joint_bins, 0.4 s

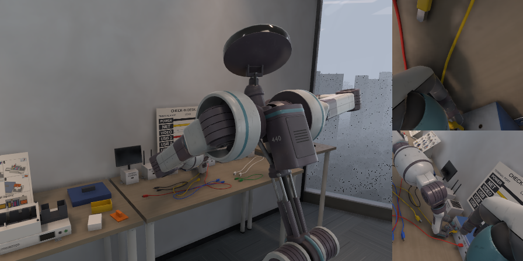R joints 37 97 -22 109 130 -44 -53, 594 -467 1080, 15 12 -98, 61 77 19, 69, tips 21 -1 154, 22 122 155, 9 54 93. L joints 82 4 -81 73 25 -54 -101, 861 -236 844, 96 -19 -19, 24 30 92, 0, tips 17 -47 151, 24 -73 155, 9 -54 85. Torso joints 481. Base. Camera -573 737 1425, 81 -55 -18, -56 -83 0

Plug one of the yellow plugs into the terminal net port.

127 91 144 136 93 121 171 101 129 137 126 128 117 127 128 128 128 127 135 128 142 126 122 132 32 130 137 130 127 122 129 128 128 133 128 128 128 128
